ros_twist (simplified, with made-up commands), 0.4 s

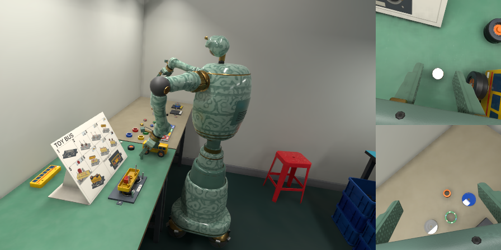R 750 -169 326, 64 3 -77, 4 -100 0, 110. L 172 499 47, 43 27 -86, 54 -84 1, 44. Base. Camera -733 1274 720, 57 -74 -37, -76 -64 12

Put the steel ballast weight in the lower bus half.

right_twist: {linear: {x: 0.000, y: 0.000, z: 0.000}, angular: {x: 0.00, y: 0.00, z: 0.00}}
right_gripper: {position: 0.110}
left_twist: {linear: {x: 0.011, y: 0.007, z: -0.026}, angular: {x: 0.00, y: 0.00, z: 0.00}}
left_gripper: {position: 0.044}
cmd_vel: {linear: {x: 0.000, y: 0.000}, angular: {z: 0.000}}
